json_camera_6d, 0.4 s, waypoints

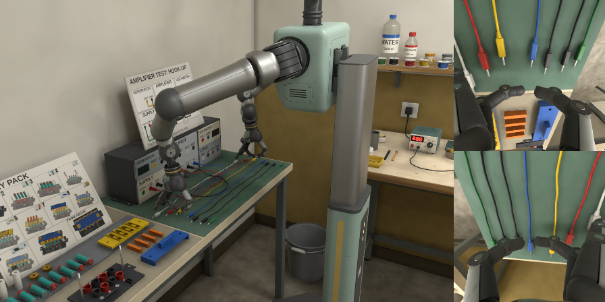R 145 31 2053, 18 93 31, -84 -1 54, 14, tips 0 -16 129, 23 100 131, 0 15 131, -23 100 131. L -174 223 1576, 14 96 25, 84 1 -54, 14, tips 0 17 129, 23 -103 129, 0 -15 131, -23 -102 129. Base. Camera 815, -3 -93 -36
{"right": {"position": [0.145, 0.031, 2.053], "rotation": [-0.513, 0.355, -0.782, -0.839, -0.014, 0.544], "gripper": 0.014, "thumb": [0.000, -0.016, 0.129], "index": [0.023, 0.100, 0.131], "middle": [0.000, 0.015, 0.131], "ring": [-0.023, 0.100, 0.131]}, "left": {"position": [-0.174, 0.223, 1.576], "rotation": [0.521, -0.284, 0.805, 0.841, 0.012, -0.540], "gripper": 0.014, "thumb": [0.000, 0.017, 0.129], "index": [0.023, -0.103, 0.129], "middle": [0.000, -0.015, 0.131], "ring": [-0.023, -0.102, 0.129]}, "base": [0.000, 0.000, 0.000]}

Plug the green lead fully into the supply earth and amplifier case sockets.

{"right": {"position": [0.225, 0.042, 2.047], "rotation": [-0.508, 0.477, -0.718, -0.853, -0.159, 0.498], "gripper": 0.014, "thumb": [0.000, -0.017, 0.129], "index": [0.023, 0.103, 0.128], "middle": [0.000, 0.015, 0.131], "ring": [-0.023, 0.102, 0.129]}, "left": {"position": [-0.093, 0.231, 1.579], "rotation": [0.508, -0.160, 0.846, 0.859, 0.160, -0.486], "gripper": 0.014, "thumb": [0.000, 0.016, 0.129], "index": [0.023, -0.102, 0.129], "middle": [0.000, -0.015, 0.131], "ring": [-0.023, -0.101, 0.129]}, "base": [0.000, 0.000, 0.000]}
